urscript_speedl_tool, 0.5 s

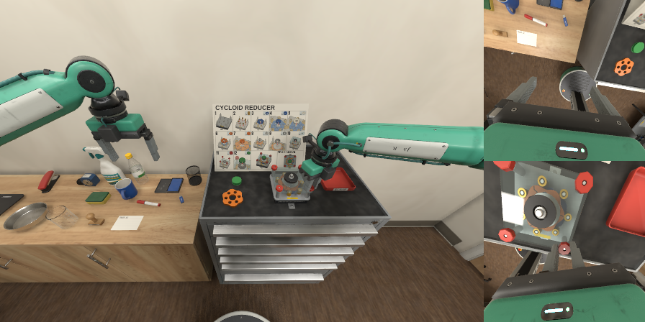R 243 437 377, 0 100 0, 91 0 42, 23. L -310 291 366, 0 100 0, 100 0 1, 110. Base. Camera 528, 0 65 76, 100 0 0

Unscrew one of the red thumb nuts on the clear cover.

speedl(in_tool([0.000, -0.001, 0.000, 0.01, -0.01, -0.28]), a=5) # right
rq_move(171) # right
speedl(in_tool([0.000, -0.001, 0.000, 0.00, 0.00, 0.00]), a=5) # left
rq_move(0) # left
set_base([0.000, 0.000, 0.000])
